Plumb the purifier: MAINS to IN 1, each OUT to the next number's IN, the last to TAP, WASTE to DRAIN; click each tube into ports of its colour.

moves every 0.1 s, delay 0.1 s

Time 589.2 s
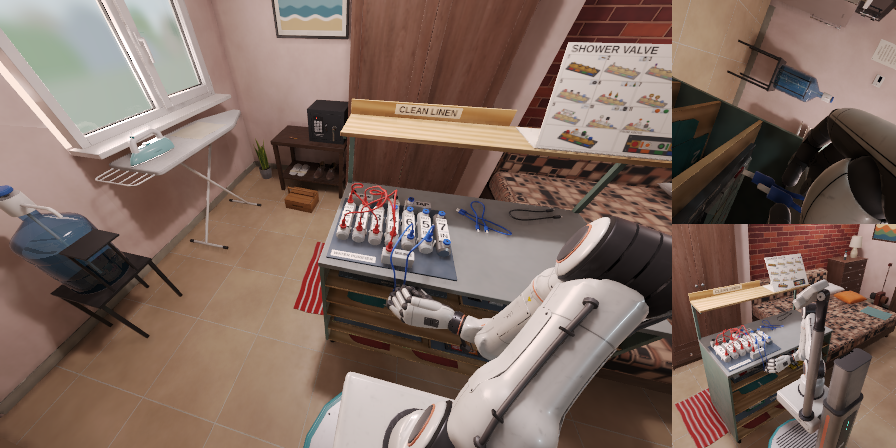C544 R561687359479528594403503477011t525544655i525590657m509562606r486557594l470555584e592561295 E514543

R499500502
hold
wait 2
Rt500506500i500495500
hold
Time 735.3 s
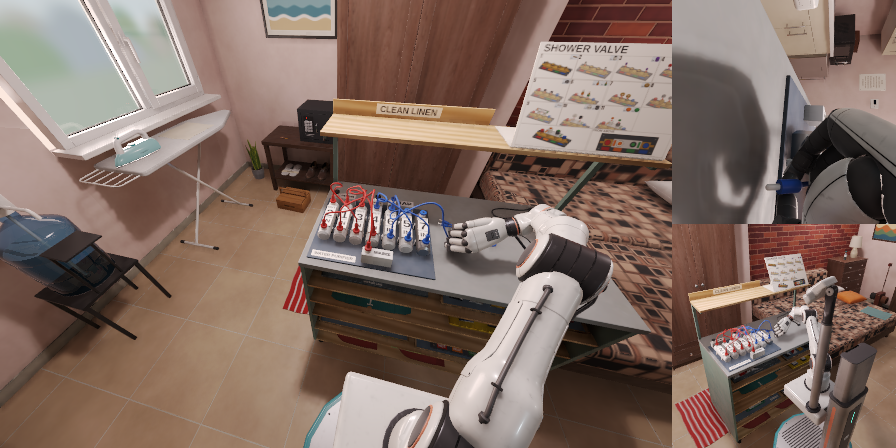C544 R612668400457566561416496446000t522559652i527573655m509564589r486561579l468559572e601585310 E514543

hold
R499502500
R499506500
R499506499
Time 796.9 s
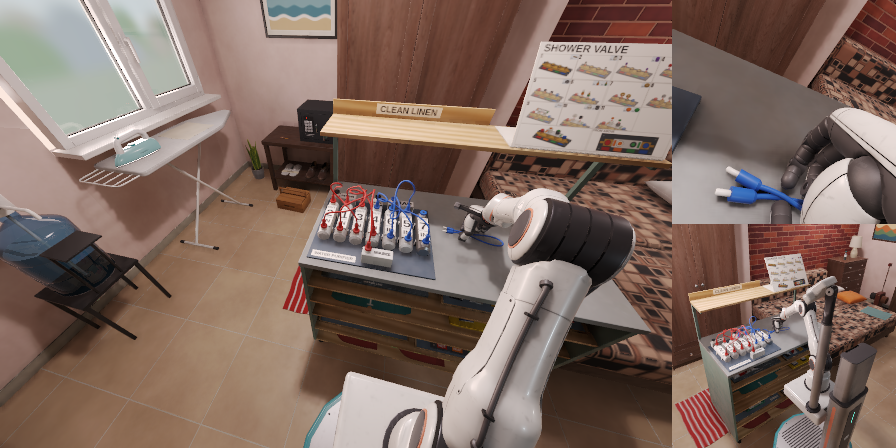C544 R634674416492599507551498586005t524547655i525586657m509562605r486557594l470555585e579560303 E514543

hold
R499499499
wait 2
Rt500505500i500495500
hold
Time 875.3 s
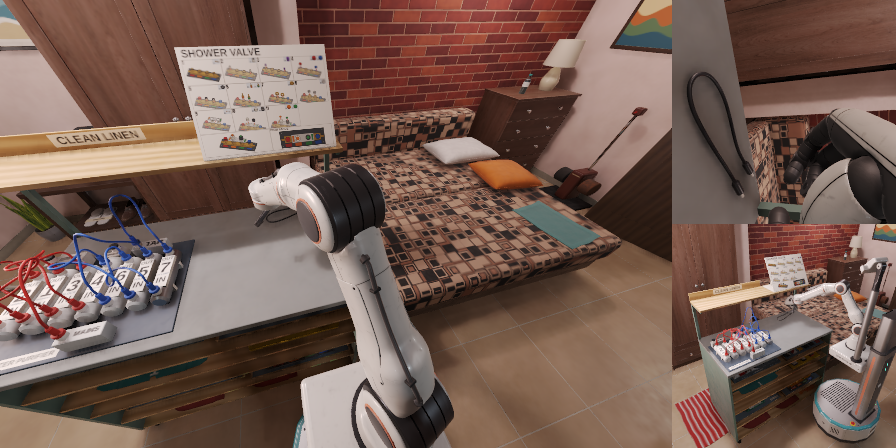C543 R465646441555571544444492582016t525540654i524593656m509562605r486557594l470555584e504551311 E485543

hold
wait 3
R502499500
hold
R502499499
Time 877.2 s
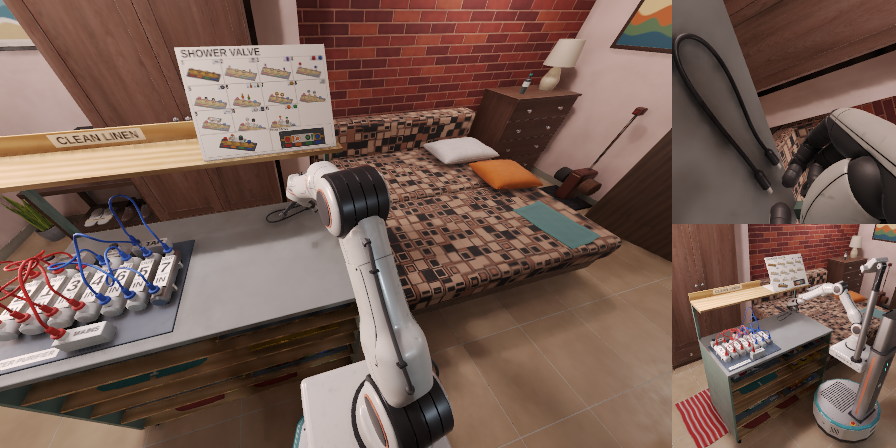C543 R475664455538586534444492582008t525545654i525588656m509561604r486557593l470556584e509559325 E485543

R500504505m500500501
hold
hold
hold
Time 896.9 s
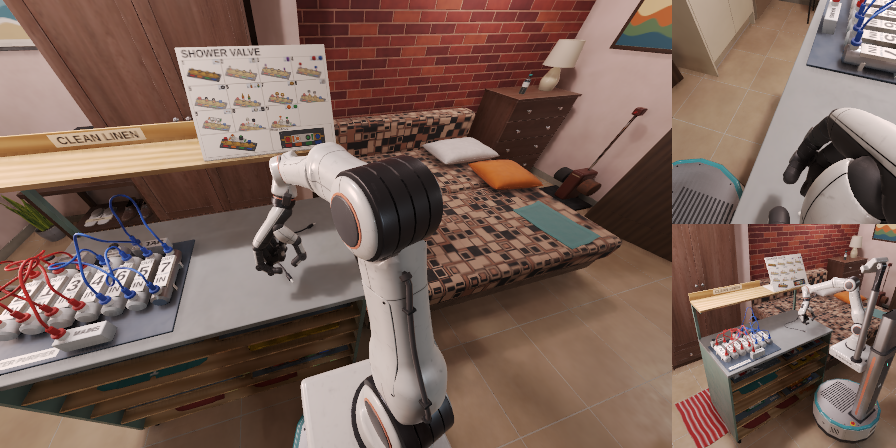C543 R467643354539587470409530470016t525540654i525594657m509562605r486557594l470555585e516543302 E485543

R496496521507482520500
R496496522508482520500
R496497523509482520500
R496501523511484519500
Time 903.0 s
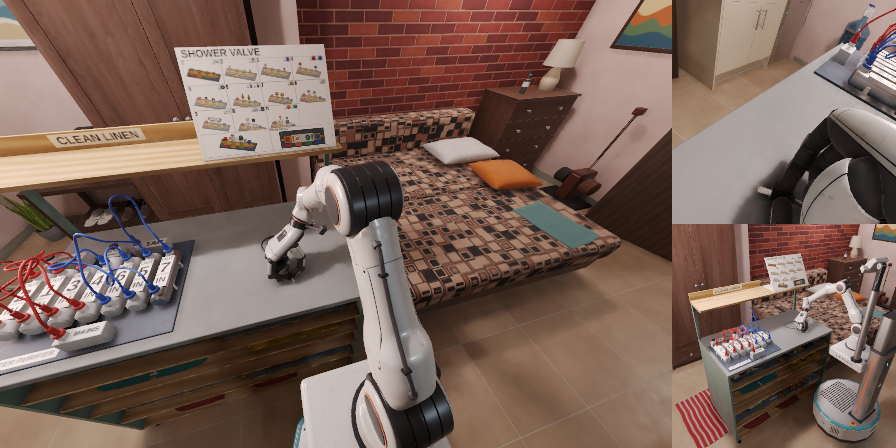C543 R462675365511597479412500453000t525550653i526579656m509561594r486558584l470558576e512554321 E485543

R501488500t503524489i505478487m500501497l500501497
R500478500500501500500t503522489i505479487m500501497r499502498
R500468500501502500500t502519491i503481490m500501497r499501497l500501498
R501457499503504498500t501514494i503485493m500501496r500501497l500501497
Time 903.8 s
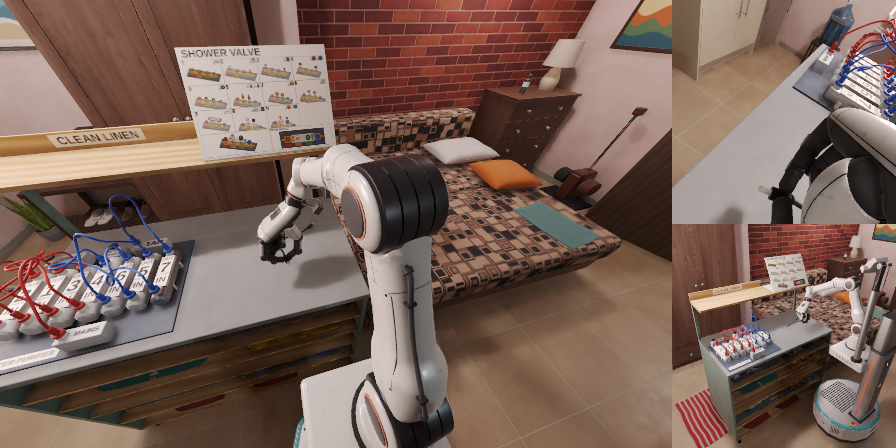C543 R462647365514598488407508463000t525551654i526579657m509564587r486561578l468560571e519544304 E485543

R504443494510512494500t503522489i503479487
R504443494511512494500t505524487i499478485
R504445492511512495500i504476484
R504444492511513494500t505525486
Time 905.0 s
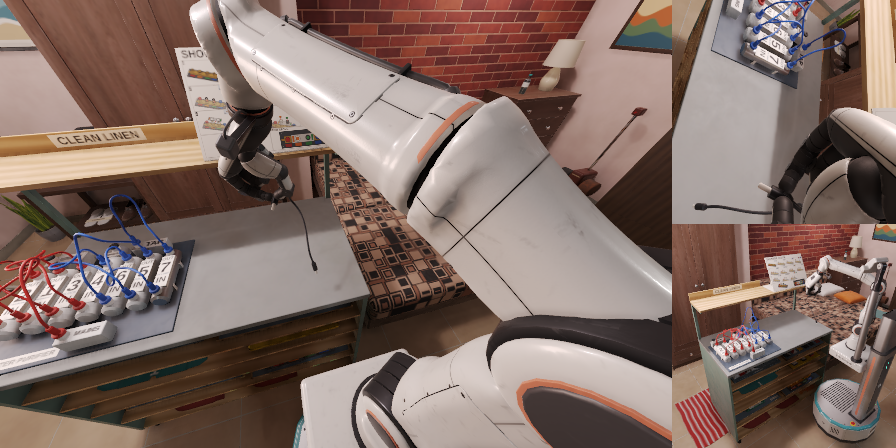C543 R471577353542588522412534533000t524552654i526578657m509564588r486561579l468560572e541536261 E485543

R512453477511512493500
R511451479510512493500
R510450481509511494500
R509451483507510494500
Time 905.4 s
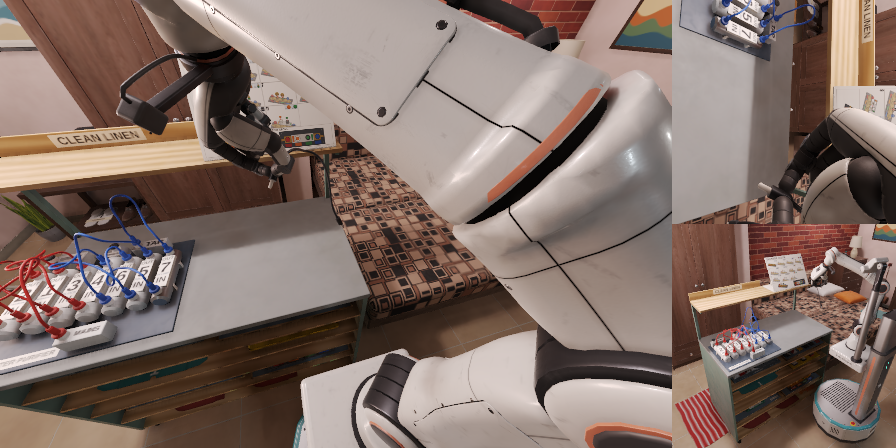C543 R476555344552581528422532554000t524552654i526578657m509564588r486561579l468560572e546537260 E485543

R508452486506509494500
R505458489505507495500
R504466492503505495500
R503479495501503496500
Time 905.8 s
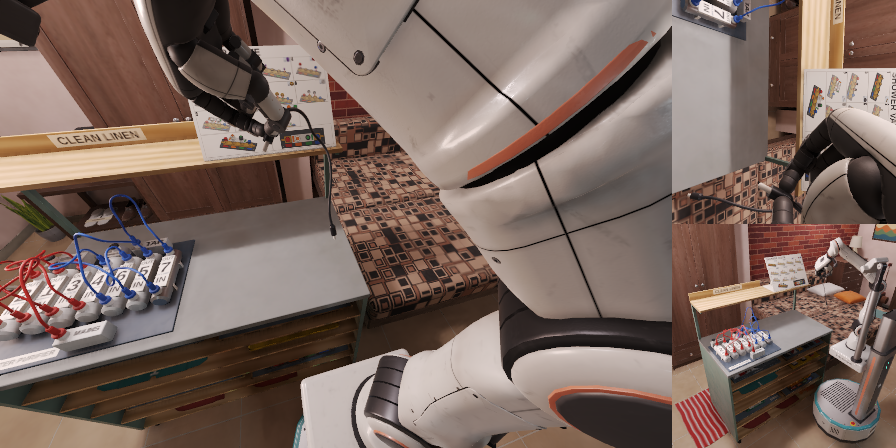C543 R479535338559575529431529566000t524552654i526579657m509564588r486561579l468560572e542536266 E485543

R501492499
hold
Rt504523488i505478486
Rt504519490i504482488m500500499r499501499l501500499
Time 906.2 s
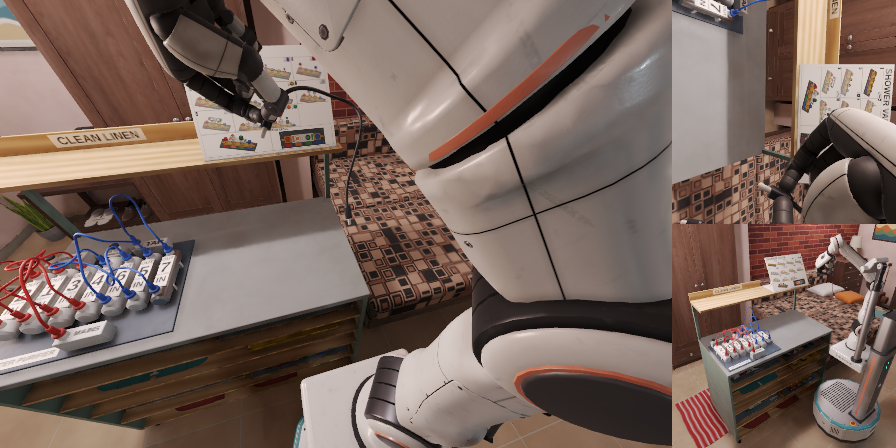C543 R480531337561574529433530567000t524552654i526579657m509564588r486561579l468560572e538536268 E485543

Rt503515493i503485491m500501497r499502498l500501498
Rt502511495i502489494m500500498l500500499
R501500501m500500501r500501500l501500500
Rr500499501l501499501
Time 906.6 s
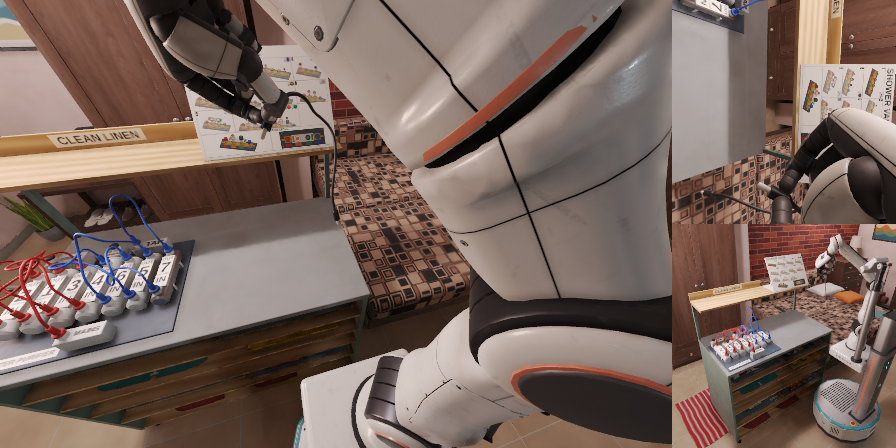C543 R480531337562573528433531567000t525551654i526579657m509565586r485562577l468561570e538536268 E485543

R501500501
hold
hold
hold
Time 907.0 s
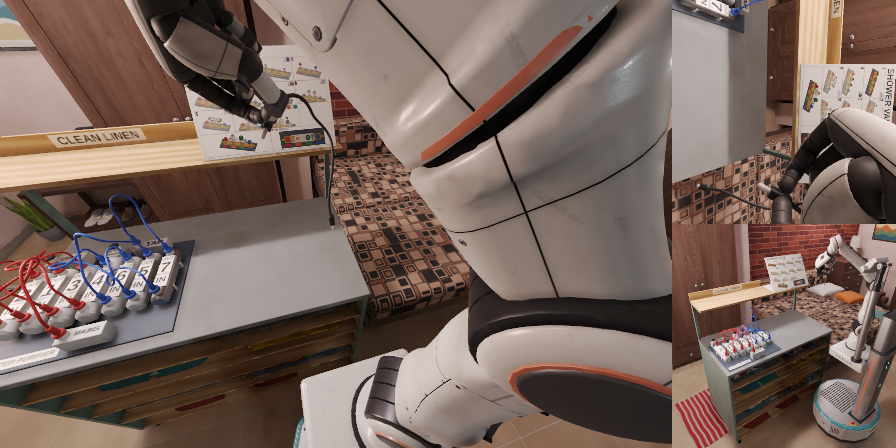C543 R480531338562573528433531567000t525551655i526579657m509565588r485561578l468560571e538536268 E485543

B500502500
B500506500
B500511500
B500516500
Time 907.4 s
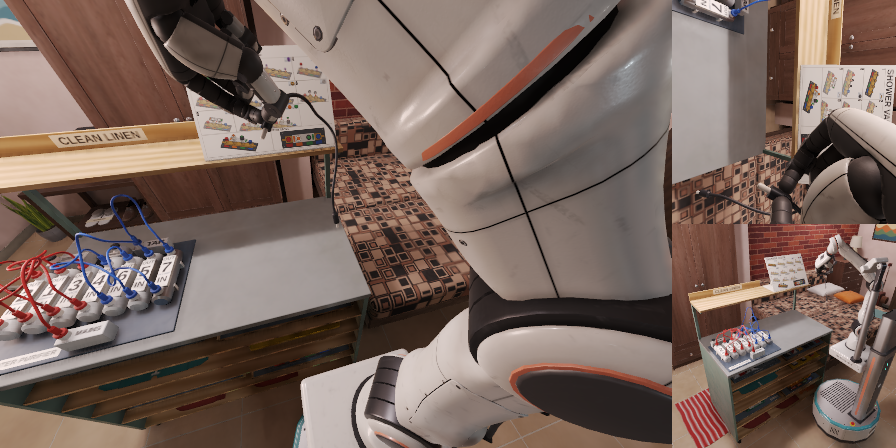C543 R480531338562573528433531567000t525551655i526579657m509565588r485561578l468560571e538536268 E485543

B499521500
B499526500
B499530500
B500534499
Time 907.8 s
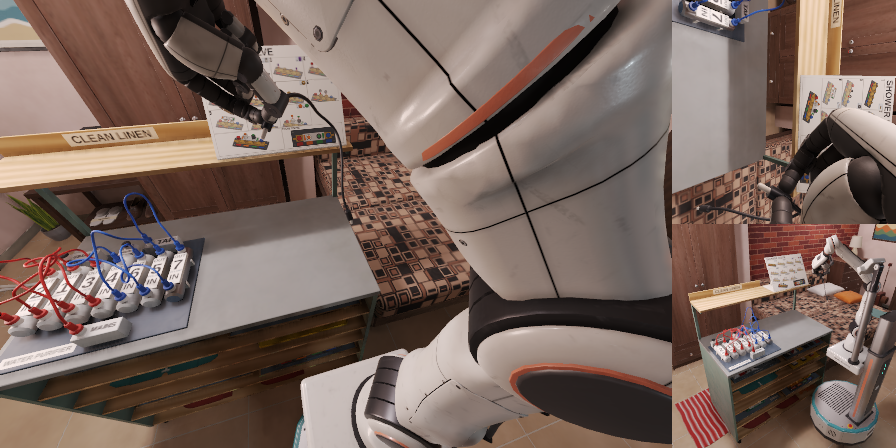C543 R480531338562573528433531567000t525551655i526579657m509565588r485561578l468560571e539536268 E485543

B500539499
B499543500
B499547500
B499550500
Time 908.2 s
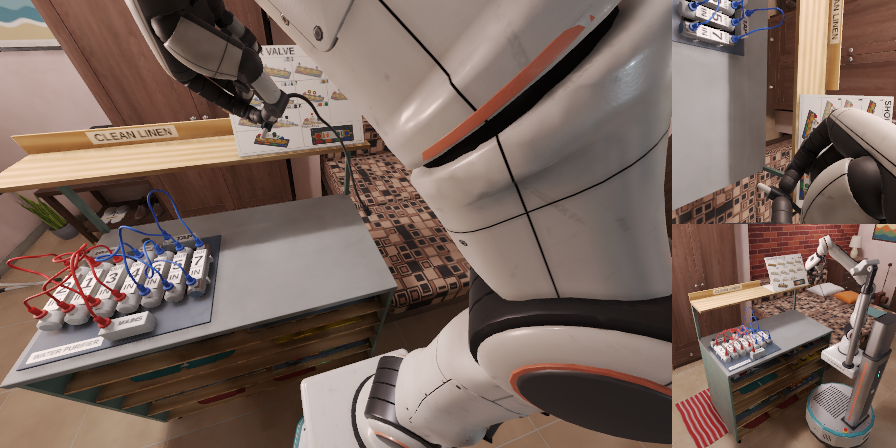C543 R480531338562573528433531567000t525551655i526579657m509565588r485561578l468560571e538536268 E485543

B499554499
B499557499
B499561500
B499563500
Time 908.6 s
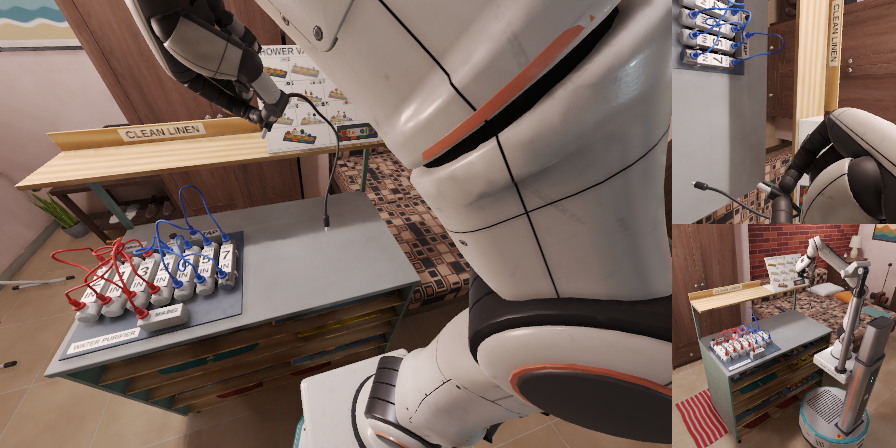C543 R480531338562573528433531567000t525551655i526579657m509565588r485561578l468560571e541536269 E485543

B499565499
B499568499
B498570500
B498572500
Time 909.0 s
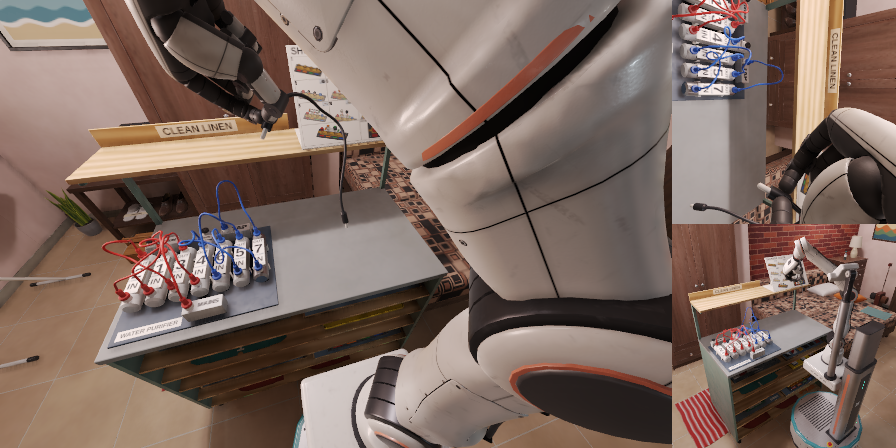C543 R480531338562573528433531567000t525551655i526579657m509565588r485561578l468560571e541536269 E485543

B499573499
B499574499
Rt501513494i503487493m500499501r500500501l501500501 B499575500
Rt501515493i503485491 B498575500
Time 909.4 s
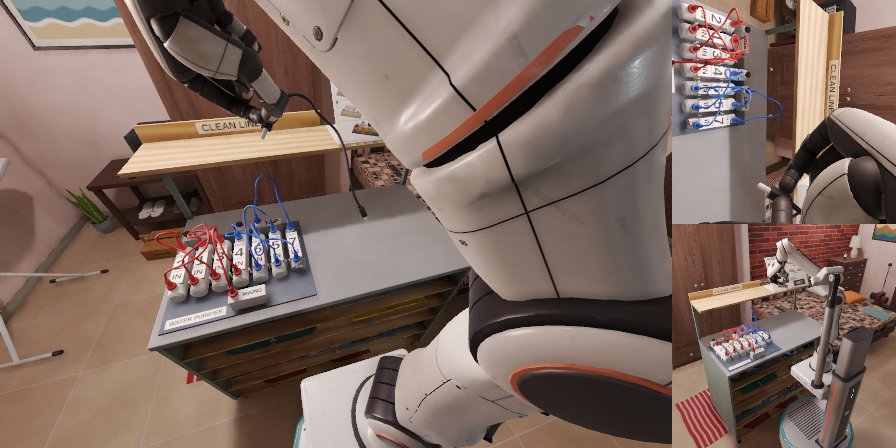C543 R480531338562573528433531567000t525551655i526579657m509564588r485561579l468560571e538536268 E485543

Rt502518491i504483489 B499576499
Rt502514493i503486491m500500499r500501499 B499576499
Rt501511494i502489493 B499576499
Rr500500499 B498575500
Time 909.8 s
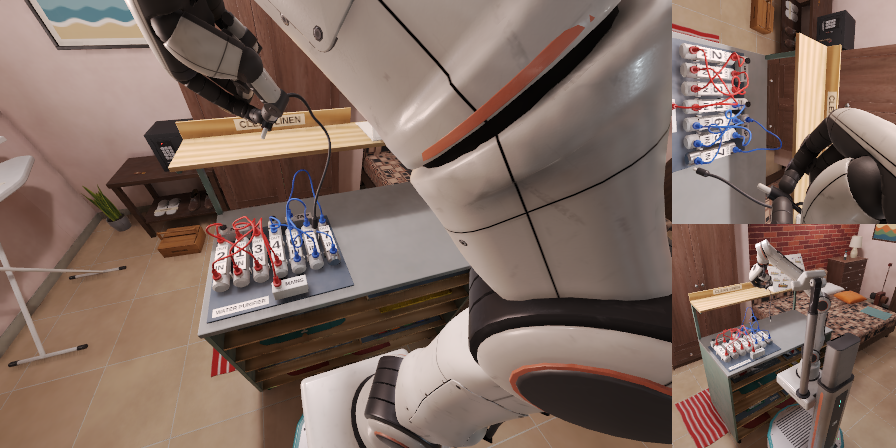C543 R480531338562573528433531567000t525551654i527579657m509564588r486562579l468560572e538536268 E485543

Rt501511495 B498573500
B499572499
B499570499
B499569500
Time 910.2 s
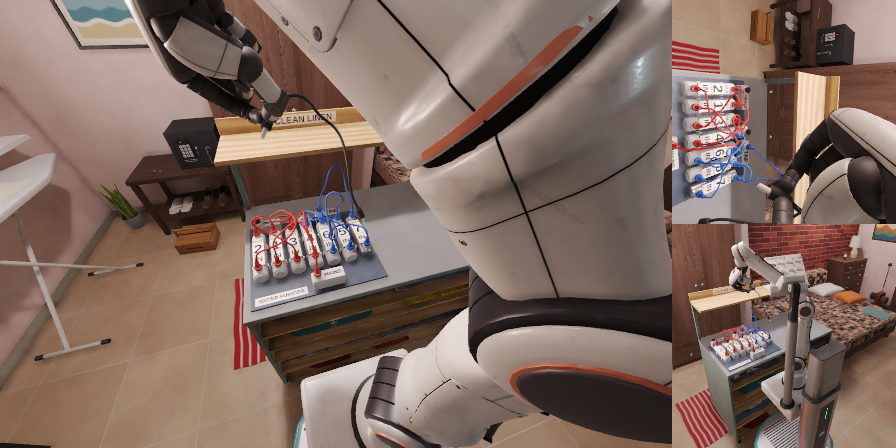C543 R480531338562573528433531567000t524551654i526579657m509564588r486561579l468560572e541536269 E485543

B498567500
B499563499
B499561499
B499559500
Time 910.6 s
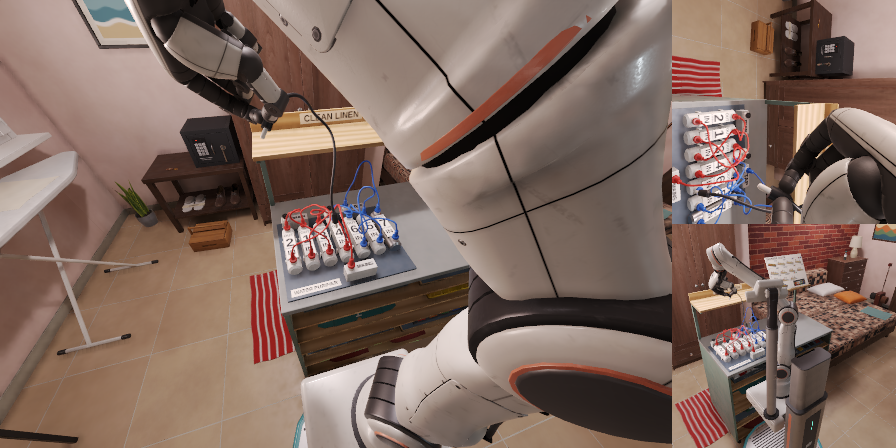C543 R480531338562573528433531567000t524551654i526579657m509564588r486561579l468560572e538536268 E485543

B499556500
B499551500
B499548499
B499543499
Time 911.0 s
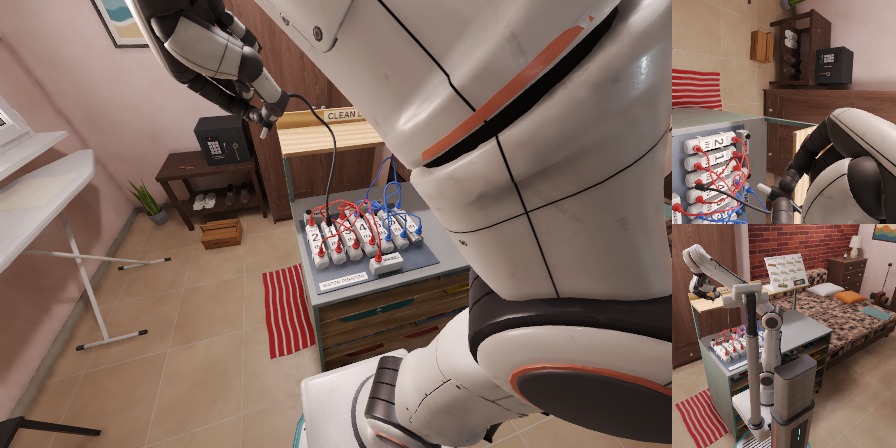C543 R480531338562573528433531567000t524551654i526579657m509564588r486561579l468560572e538536268 E485543

B499540500
B499536500
B500531500
B500526500
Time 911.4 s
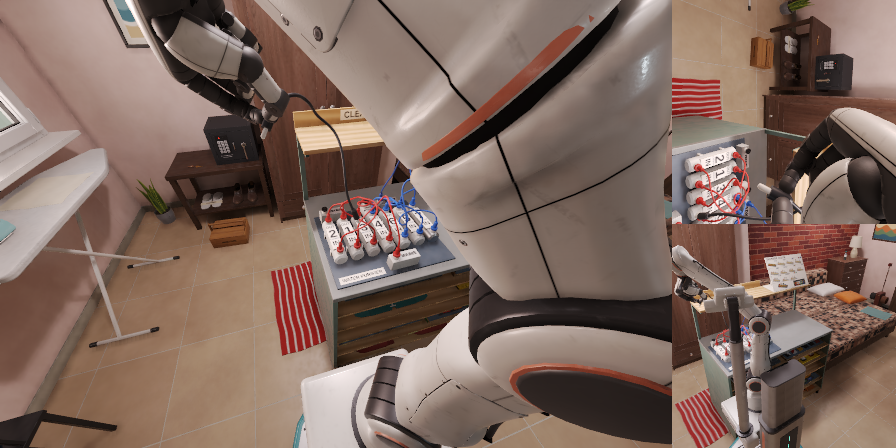C543 R480531338562573528433531567000t524551654i526579657m509564588r486561579l468560572e538536268 E485543

B500522500
B499517500
B499512500
B500508500
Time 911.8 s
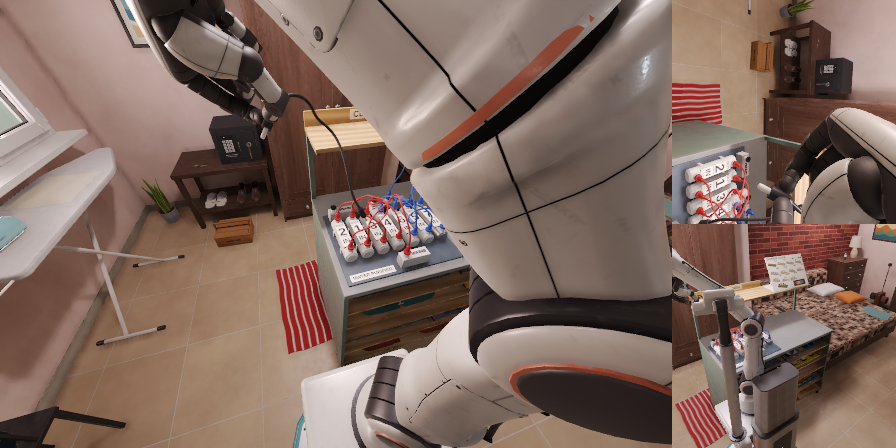C543 R480531338562573528433531567000t524551654i526579657m509564588r486561579l468560572e538536268 E485543

hold
hold
hold
hold
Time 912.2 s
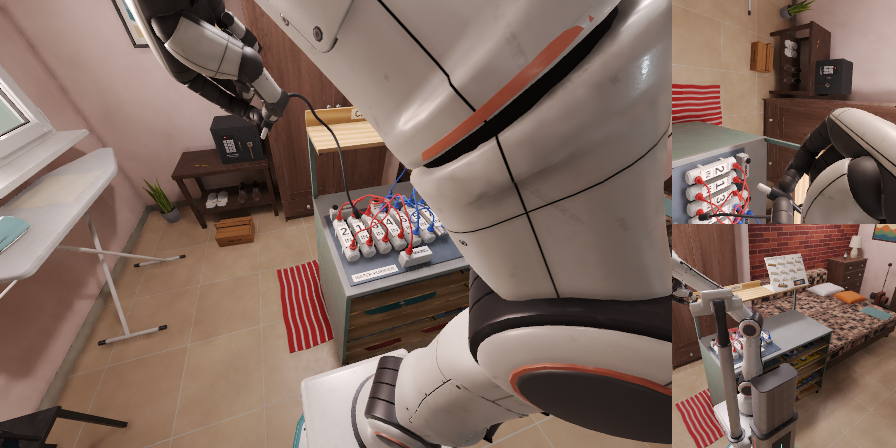C543 R480531338562573528433531567000t524551654i526579657m509564588r486561579l468560572e538536268 E485543

hold
hold
hold
hold
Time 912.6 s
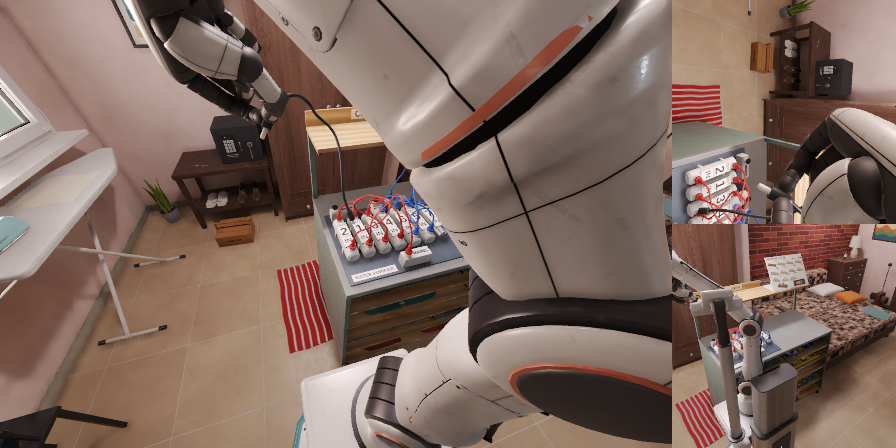C543 R480531338562573528433531567000t524551654i526579657m509564588r486561579l468560572e538536268 E485543

hold
hold
hold
hold
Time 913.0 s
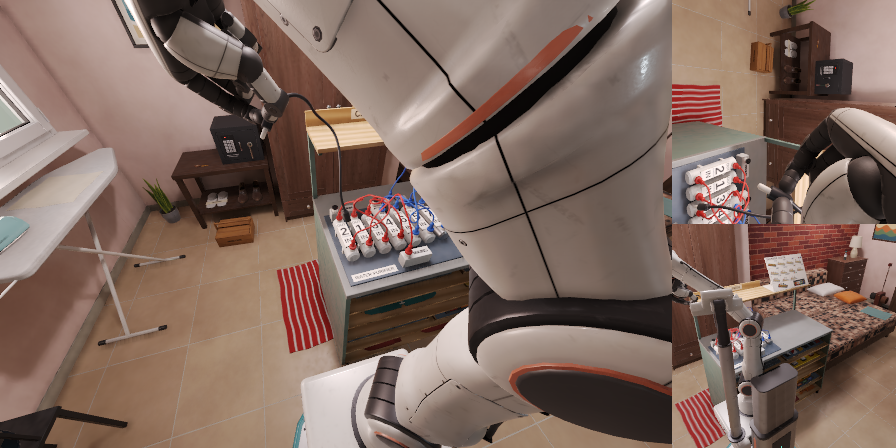C543 R480531338562573528433531567000t524551654i526579657m509564588r486561579l468560572e538536268 E485543

hold
hold
hold
hold
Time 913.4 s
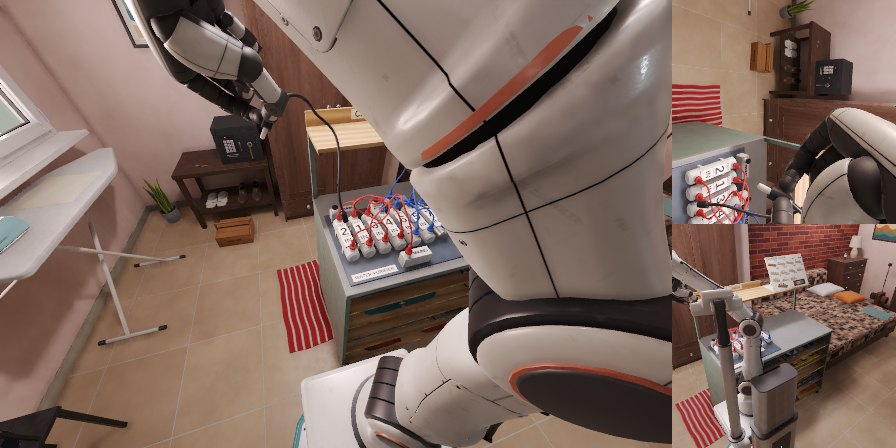C543 R480531338562573528433531567000t524551654i526579657m509564588r486561579l468560572e538536268 E485543

hold
hold
hold
hold
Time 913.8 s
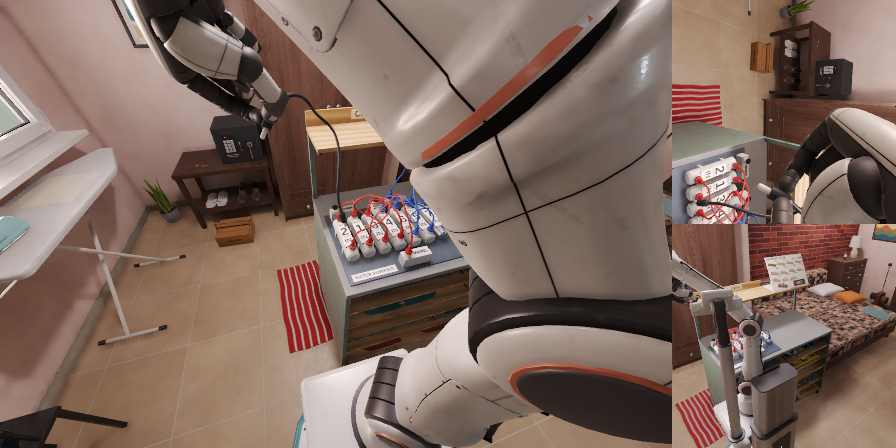C543 R480531338562573528433531567000t524551654i526579657m509564588r486561579l468560572e538536268 E485543

hold
hold
hold
hold
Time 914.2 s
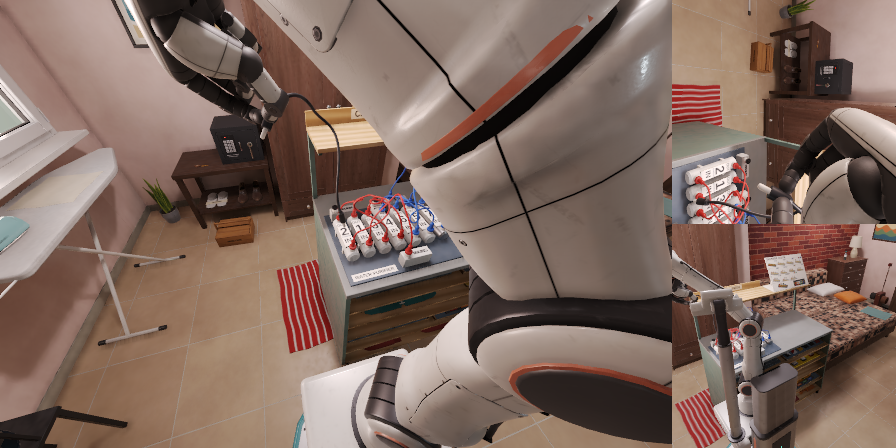C543 R480531338562573528433531567000t524551654i526579657m509564588r486561579l468560572e538536268 E485543

hold
hold
hold
hold
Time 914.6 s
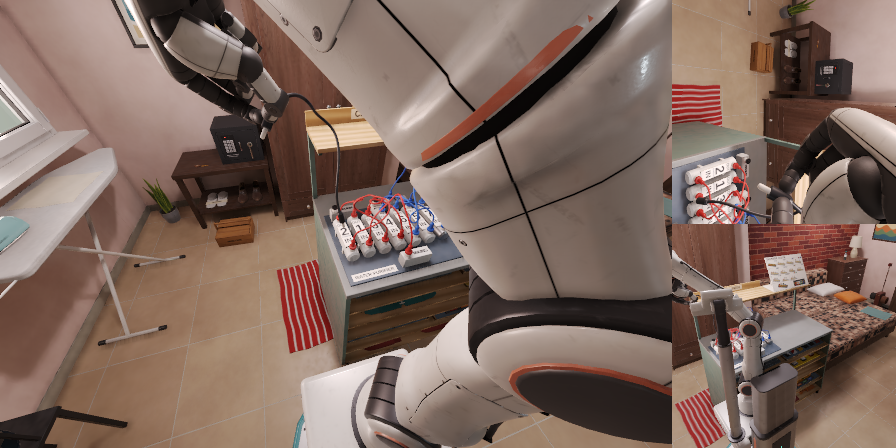C543 R480531338562573528433531567000t524551654i526579657m509564588r486561579l468560572e538536268 E485543

R497505504500501499500
R492512509501502499500
R486519514501503498500
R483524518502504497500t502513494i502487493m500500501
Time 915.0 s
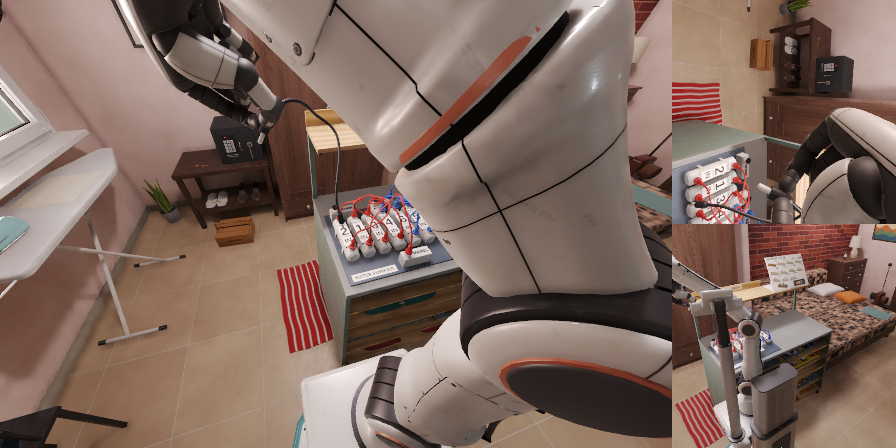C543 R476536341564572527435532569000t524551654i526579657m509564588r486561579l468560572e535536269 E485543

R479529521502505496500i502488493
R476532524502505496500t503514494i503486492
R475534525502505496500t503517492i504484490
R476534525502505496500t503519490i504482488
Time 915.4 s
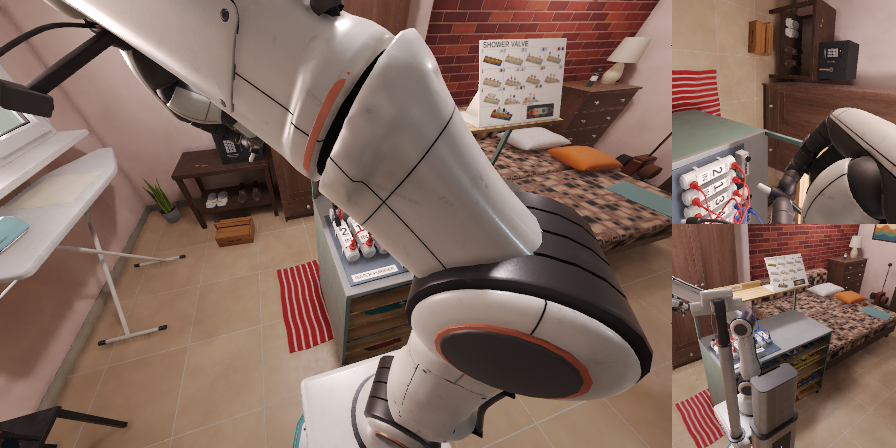C543 R467549351571567523443534575000t526551654i530579657m509564589r486561579l468560572e526536273 E485543

R478534525503505496500t502521489i500479486
R481533526503504497500t503524486i496479485
R485533529503503498500t505525486i502476484
R489533531503503499500t506525486
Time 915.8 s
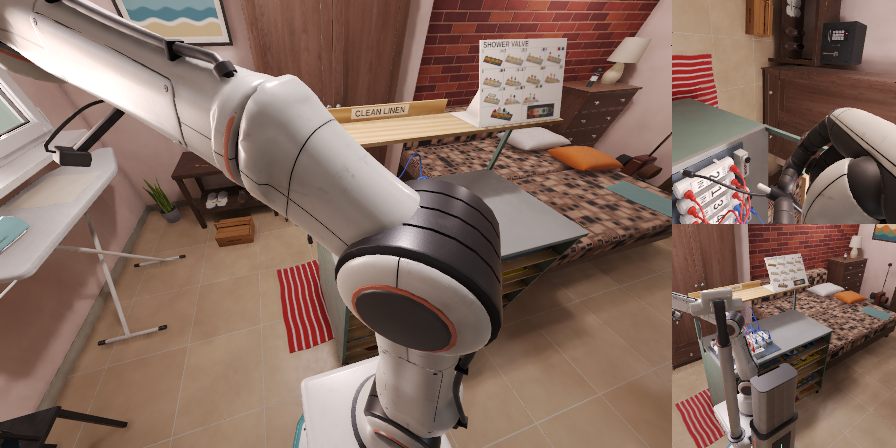C543 R458564362576562520451535580000t523552654i527579657m509564589r486561579l468560572e516538279 E485543

R492533532503503499500
R493533533503503499500
R493534534503503499500
R493533533503503499500
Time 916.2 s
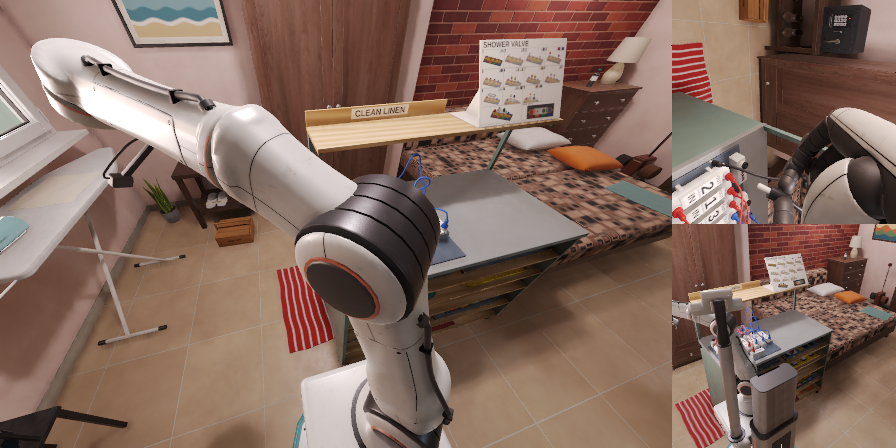C543 R455577374578560518456533583000t523552654i527579657m509564589r486561579l468560572e510540284 E485543

R493532532503503499500
R493532533503503500500
R493533533503503500500
R494533532503503499500
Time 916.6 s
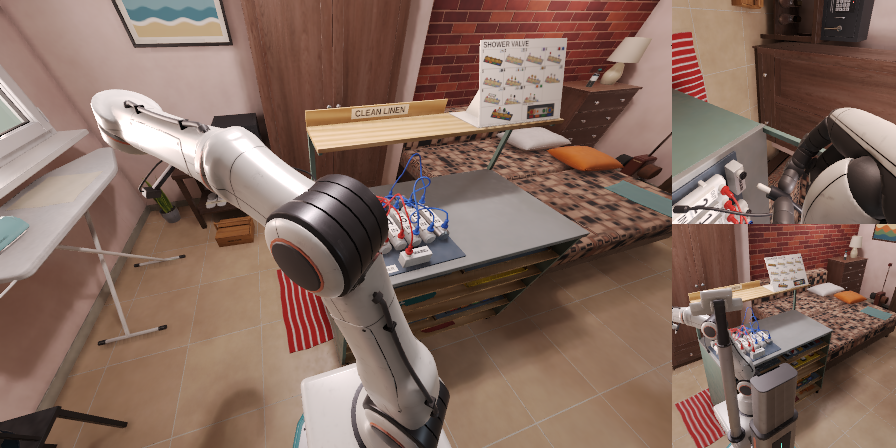C543 R451591388580558515461532587000t523552655i527579657m509564589r486561579l468560572e501545292 E485543

R495533533503502498500
R497533533503502499500
R501533532503502499500
R503533532503502499500
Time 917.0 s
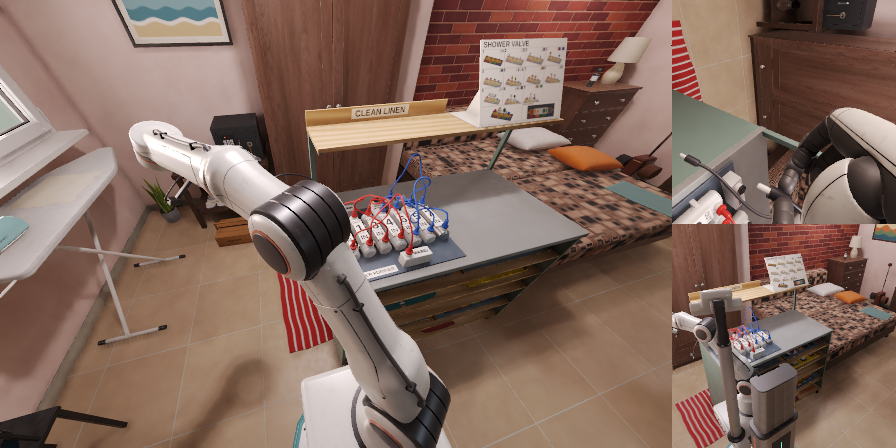C543 R449606402582555512466530589000t523552655i527579657m509564589r486561579l468560572e492552302 E485543

R504534533503502499500
R504534532503502499500
R504532530503502499500
R504528527503501499500
